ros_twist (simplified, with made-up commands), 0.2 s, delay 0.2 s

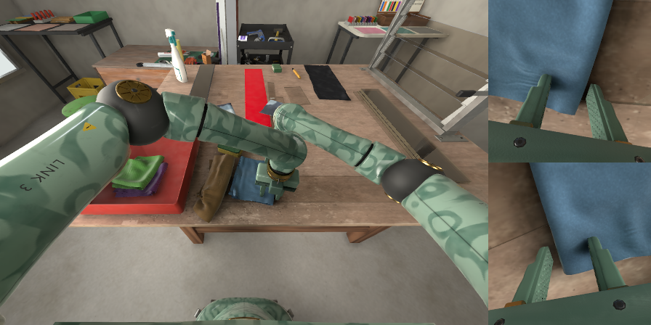R 566 -106 19, 1 7 -100, 17 98 7, 40. L 448 -82 21, 1 7 -100, -18 -98 -7, 40. Base. Head 0 50. Camera 183 0 495, 64 0 -77, 0 -100 0

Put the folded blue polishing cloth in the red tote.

right_twist: {linear: {x: 0.000, y: -0.003, z: -0.008}, angular: {x: 0.00, y: 0.00, z: 0.00}}
right_gripper: {position: 0.040}
left_twist: {linear: {x: -0.002, y: 0.005, z: -0.005}, angular: {x: 0.00, y: 0.00, z: 0.00}}
left_gripper: {position: 0.040}
cmd_vel: {linear: {x: 0.000, y: 0.000}, angular: {z: 0.00}}
head: {pan: 0.00, tilt: 0.00}
